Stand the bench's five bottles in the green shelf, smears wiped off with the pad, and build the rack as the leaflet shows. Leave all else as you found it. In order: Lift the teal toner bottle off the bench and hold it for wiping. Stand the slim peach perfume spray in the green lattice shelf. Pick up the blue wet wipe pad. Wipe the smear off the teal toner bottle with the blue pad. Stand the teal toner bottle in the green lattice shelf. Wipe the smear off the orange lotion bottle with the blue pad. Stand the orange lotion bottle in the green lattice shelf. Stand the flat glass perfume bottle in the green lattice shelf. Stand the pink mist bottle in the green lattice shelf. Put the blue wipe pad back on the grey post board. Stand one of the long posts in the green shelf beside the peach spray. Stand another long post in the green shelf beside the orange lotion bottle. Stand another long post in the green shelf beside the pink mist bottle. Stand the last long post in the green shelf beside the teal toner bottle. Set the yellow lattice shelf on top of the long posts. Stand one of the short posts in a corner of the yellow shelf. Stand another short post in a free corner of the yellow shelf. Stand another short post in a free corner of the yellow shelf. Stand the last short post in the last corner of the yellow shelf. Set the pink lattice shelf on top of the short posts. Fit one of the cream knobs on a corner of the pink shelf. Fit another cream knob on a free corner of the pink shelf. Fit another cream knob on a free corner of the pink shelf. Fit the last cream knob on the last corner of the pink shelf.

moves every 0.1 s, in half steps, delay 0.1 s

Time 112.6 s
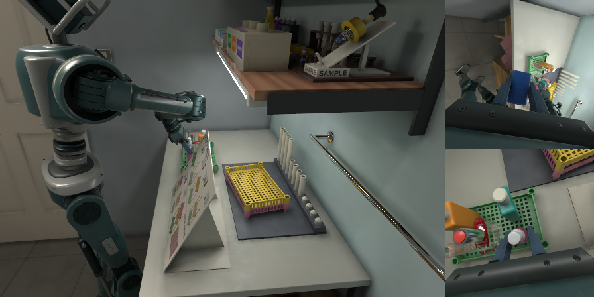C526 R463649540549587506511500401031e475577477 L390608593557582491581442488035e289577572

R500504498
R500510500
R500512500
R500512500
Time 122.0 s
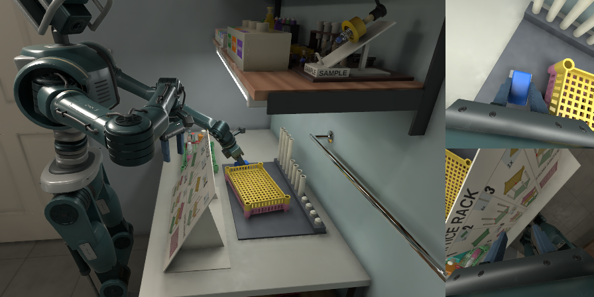C526 R461609449500600500447500415053e456560374 L524663530547586518536500407035e434595555

L498512501501498502500
L501512502e506496493
L500510500e505494496
L500500500e499502498
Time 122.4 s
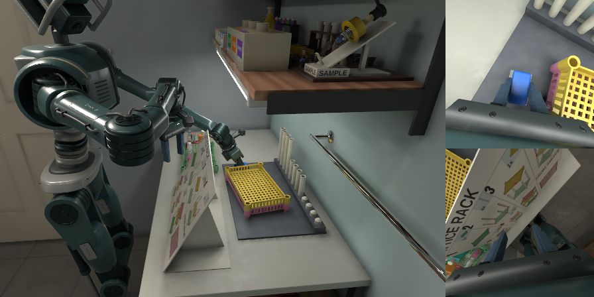C526 R461609449500600500447500415053e456560374 L524665530547587519537500407035e435595553

L498500501e497504499
hold
hold
hold
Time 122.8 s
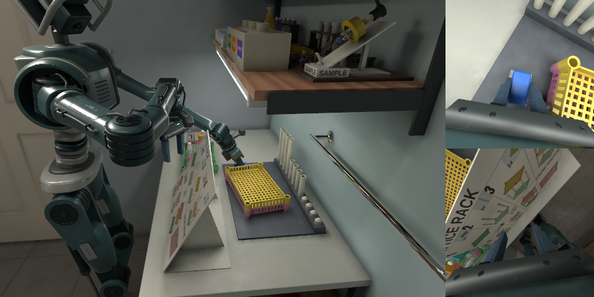C526 R461609449500600500447500415053e456560374 L524665530546587519537500407035e435595554

hold
L500500500500502500511
L499500503
hold
hold
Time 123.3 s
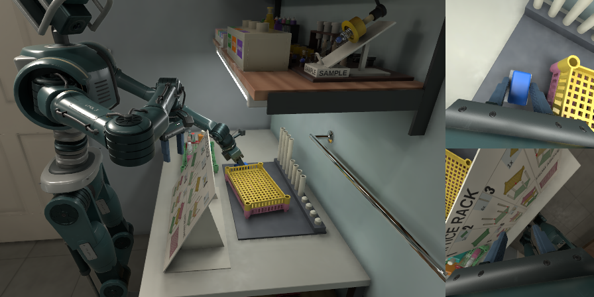C526 R461609449500600500447500415053e456560374 L524665531547587518536500407046e434595554

hold
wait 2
L497484499
L494464496
L491432495
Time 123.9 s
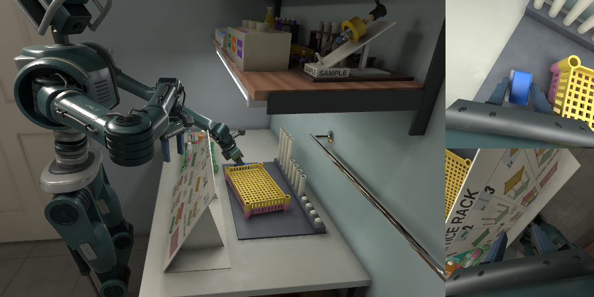C526 R461609449500600500447500415053e456560374 L523663530547587518536500407046e434594556

L483410497
L456410509496498502500
L427426519495496504500
L413434525494494507500
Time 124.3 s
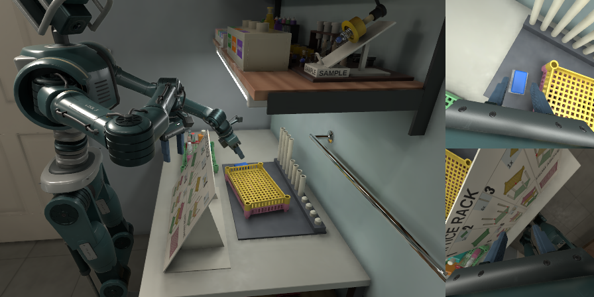C526 R461609449499600500447500415053e456560374 L516646531546587517537499407046e430590570

L408436525492494508500
L407440526491490510500
L402448526490484513500
L396460526489480516500
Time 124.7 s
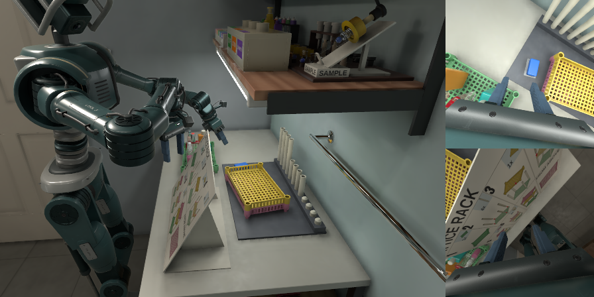C526 R461609449499600500447500415053e456560374 L499633536541590515541497409046e423588581

L390474529488478518500
L388488530488478516500
L387500530489478516500
L389514531489480516500
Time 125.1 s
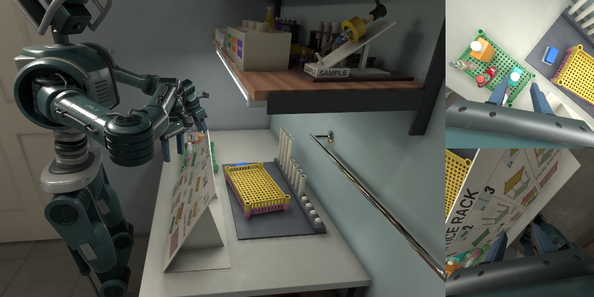C526 R461609449499600500447500415053e456560374 L476627542529595513555494417046e412586592

L392526532489482514500
L400548531489482514500e416486542
L410566529488482516500
L428582530488480516500
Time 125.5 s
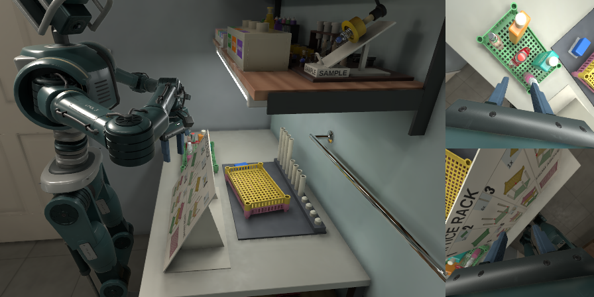C526 R461609449500600500447500415053e456560374 L451634549517598508568494427046e391584603

L444592531489476516500
L458600534490474517500
L469596533490474517500
L482560523494482511500
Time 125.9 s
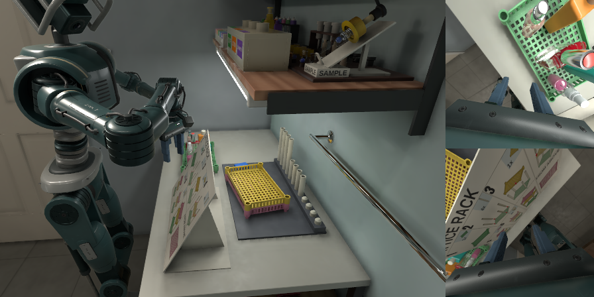C526 R461609449500600500447500415053e456560374 L441652555505600502579497438046e383585604

hold
hold
L502498499
hold
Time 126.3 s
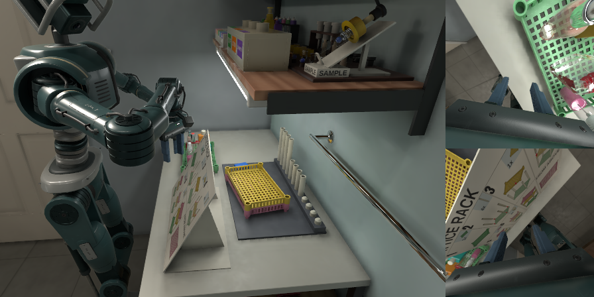C526 R461609449500600500447500415053e456560374 L438659558500600499584500445046e381586604

hold
B500501504
B501504515
B503509531
B504513547
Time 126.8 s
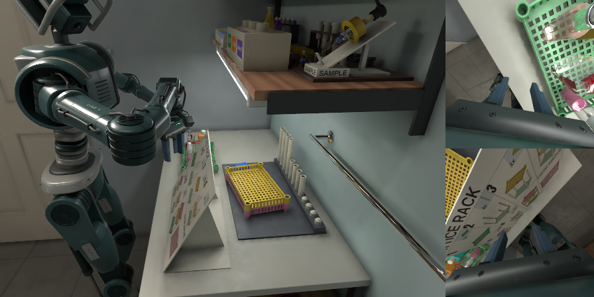C526 R461609451500600501448500414053e458560376 L437659560500600500584500446046e379586605

B504516559
B504518567
B505519570
B505519569
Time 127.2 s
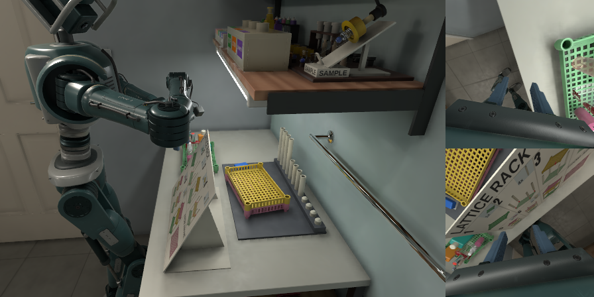C526 R464609473499600500463500407053e473560398 L423659576500600500592500461046e358586611

B504518563
B504515554
B503511541
B502506525
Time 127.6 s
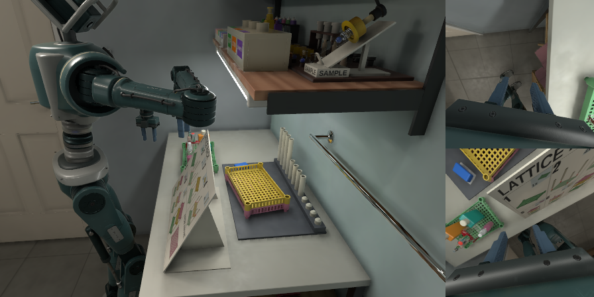C526 R463609499499600500481500402053e486560427 L403659592500600499598500479046e333586614

hold
hold
R520532524500490500497 B500500500
R540562552500480498500
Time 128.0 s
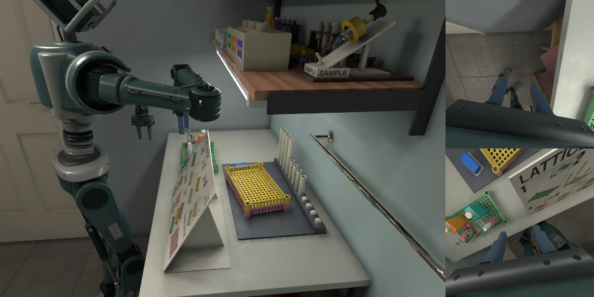C526 R462609504499600500486500401053e488560434 L398659595500600499599500483046e327586614

R554574566500476494500
R562566566502476490500
R572558562504478484500
R582550562508480478500
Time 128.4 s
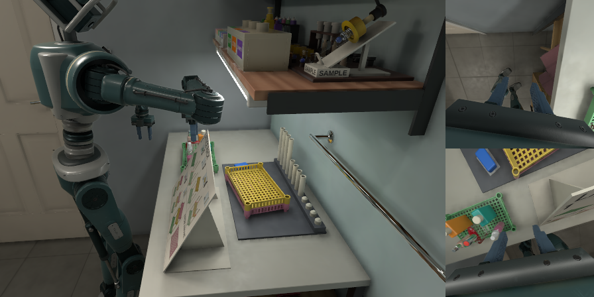C526 R472622517503600500502500400053e489566444 L398659595500600500599500484046e327586614

R594540558508482472497
R602532548508484468500e500504528
R608526538508490464497e502496520
R612520532508494462500e500502516
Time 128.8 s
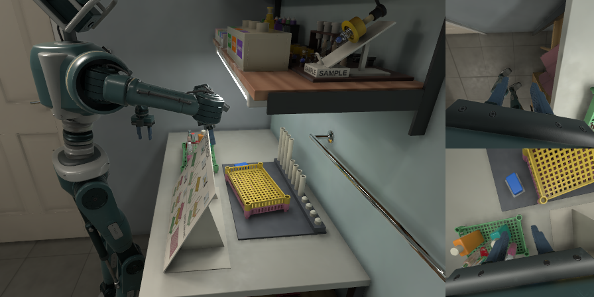C526 R491631530520598506515503401047e489569451 L398659595500600500599500484046e327586614

R616510526508498462497e500504516
R616502522506502462500
R618492522504506462497
R616482524504508462500
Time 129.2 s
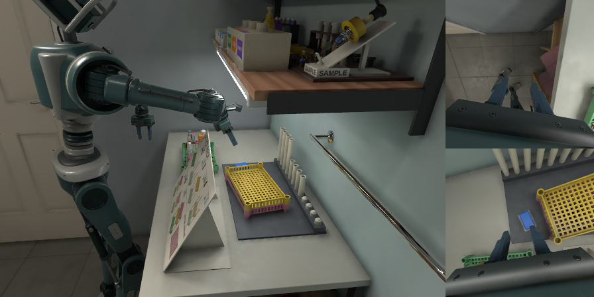C526 R518634536548587512517504402038e489570457 L398659595500600500599500483046e326586614

R614472526504508462497
R610464528504508462500
R606458530502508464497
R604456530502506464500
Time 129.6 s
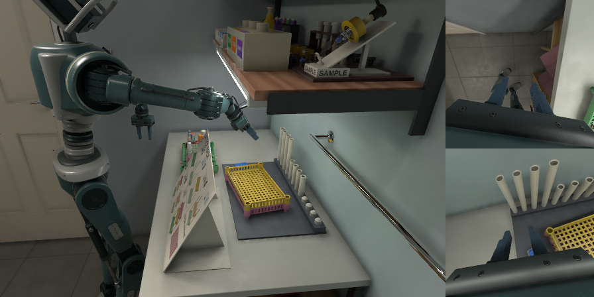C526 R542628542570571510512502401032e488570467 L398659595500600500599500484046e326586614

R594460528502502468500
R580466524500498472500
R558474518500498478500
R536482512500498486500
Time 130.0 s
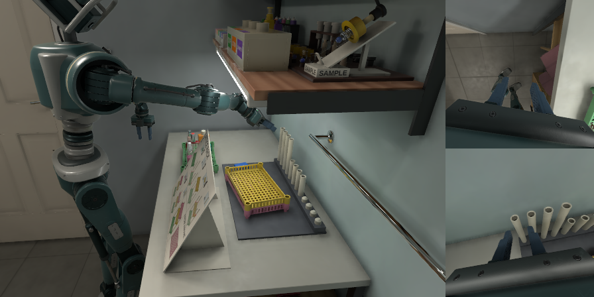C526 R560621548583554510511500401032e486570477 L398659595500600500599500484046e326586614

R518490506502500492497
hold
R500500500500500500500
hold
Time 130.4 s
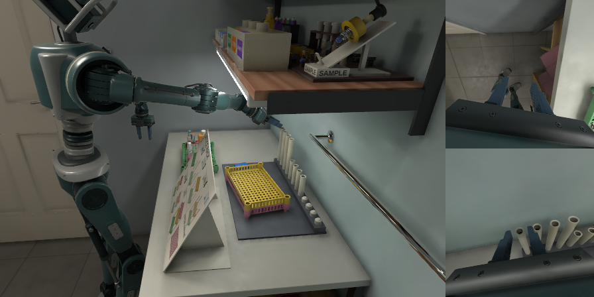C526 R564619549586550510511501401032e485570479 L398659595500600500599500484046e326586614

hold
hold
hold
R512516502
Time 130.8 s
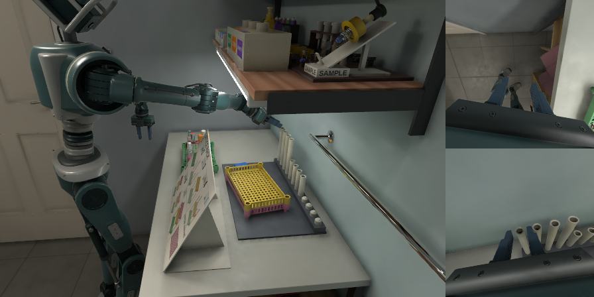C526 R564619549586550510511500401029e485570479 L398659595500600500599500484046e326586614

R520532506
R522538506
R520536504
R518530502
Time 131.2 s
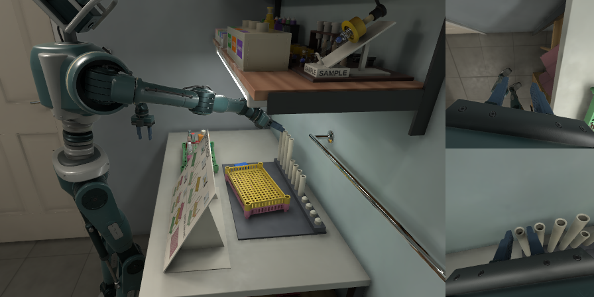C526 R568625550586550510511500401029e482574484 L398659595500600500599500484046e326586614

R512524502
R508516502
R504508500
R502504500
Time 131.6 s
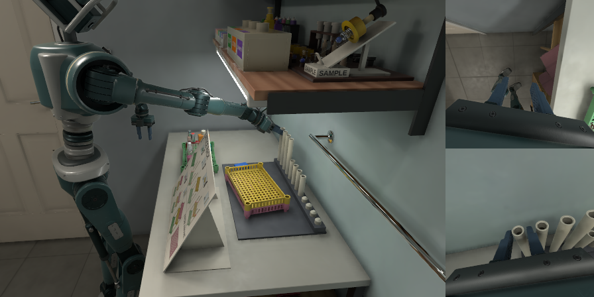C526 R570630551586550510511501401029e477577491 L398659595500600500599500484046e326586614

hold
R500500500500500500471
hold
hold
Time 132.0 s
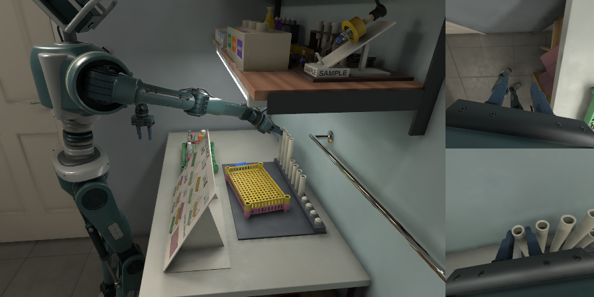C526 R571630551586550510511501401021e477577492 L398659595500600500599500484046e326586614

hold
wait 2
R500492500
R500482500
R500470500
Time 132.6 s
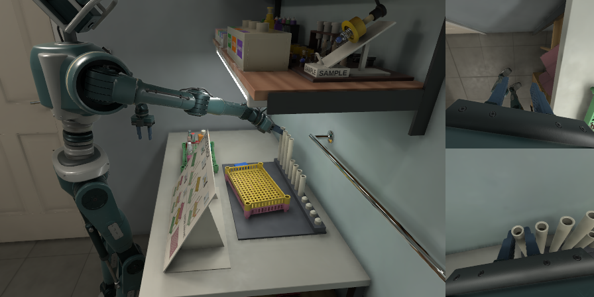C526 R571628551586550510511501401020e478576490 L398659595500600500599500484046e326586614

R494460506500498500500
R468460534500494500500e516470484
R438468562500488500500
R420480580500484498500
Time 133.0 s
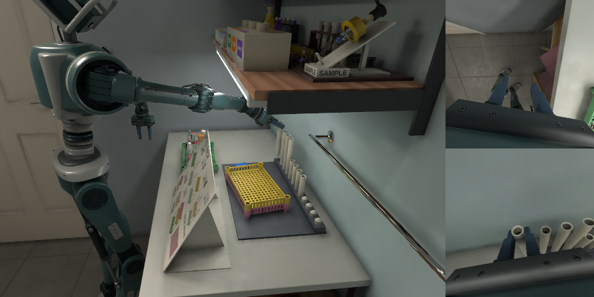C526 R564620557585550514516501401020e482571487 L398659595500600500599500484046e327586614

R418490578500480498500
R414496578500476496500
R412500574500474494500
R406502574500470494500
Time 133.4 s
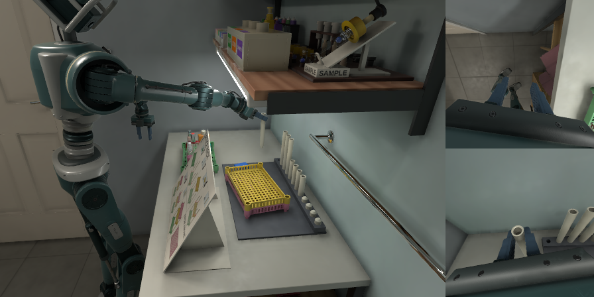C526 R547619572584548526530500405020e481571488 L398659595500600500599500484046e326586614

R406500570500468494500
R402496564500466494500e500494504
R400492558498466494500e500490504
R396488554498464496500e502488502
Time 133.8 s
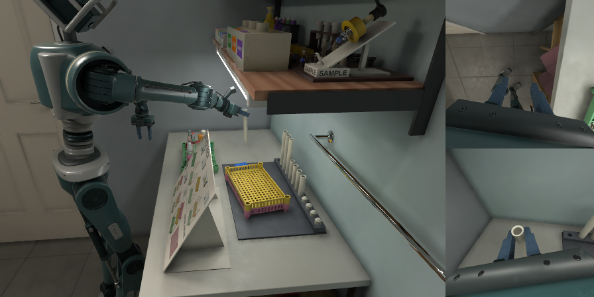C526 R524618587576544548554497416020e480570489 L398659595500600500599500484046e327586614

R392488548498464496500
R390486540496462498500
R390484534496462498500
R388484528498464500500
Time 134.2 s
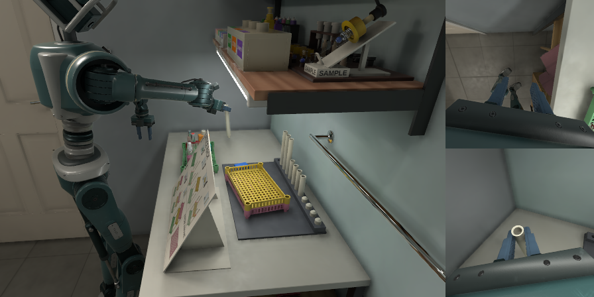C526 R500615596561544566575494434020e481568489 L398659595500600500599500484046e327586614

R384488522496464502500
R382490514496462504500
R382494504496462504500
R384504494498464506500
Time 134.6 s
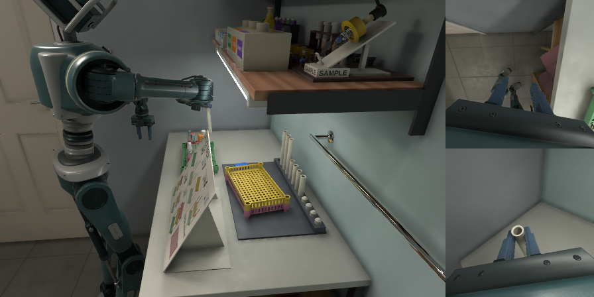C526 R478613598544546577589494454020e481566489 L398659595500600500599500484046e327586614

R386514488498464508500
R400522480498468508500
R418526476498472508500
R444524480498480506500
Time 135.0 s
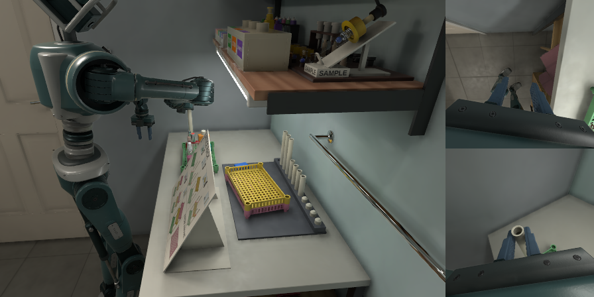C526 R455616595521549585597498477020e482567487 L398659595500600500599500484046e327586614

R466516486500488504500
R482508492500494502500
R494502498
hold
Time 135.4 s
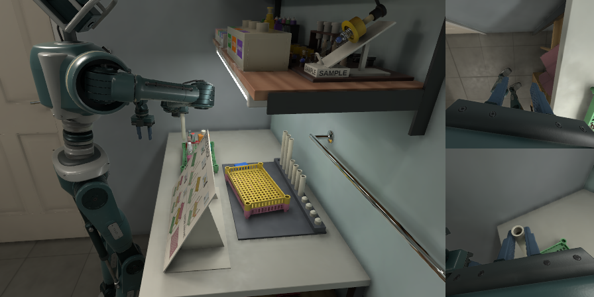C526 R448619592513550586599500485020e483569485 L398659595500600500599500484046e327586614

hold
hold
R500512500500500502500
R500522500
R500524500
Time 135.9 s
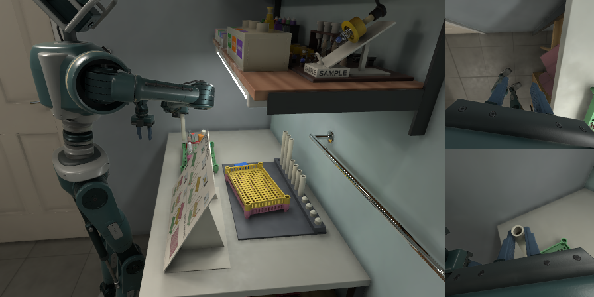C526 R448621592512550586599501485020e482571485 L398659595500600500599500484046e327586614

R500520500
R500518500
R500520500
R500524500
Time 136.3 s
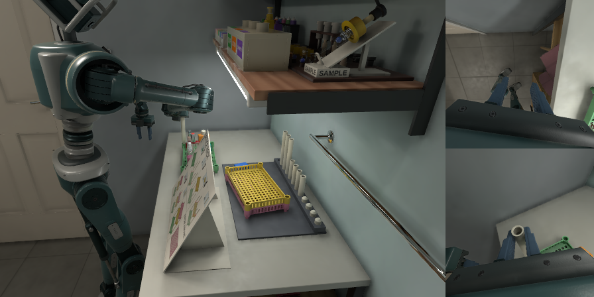C526 R448624592512549586599501485020e482573485 L398659595500600500599500484046e327586614

R500532500
R502534500
R502534498
R502530498
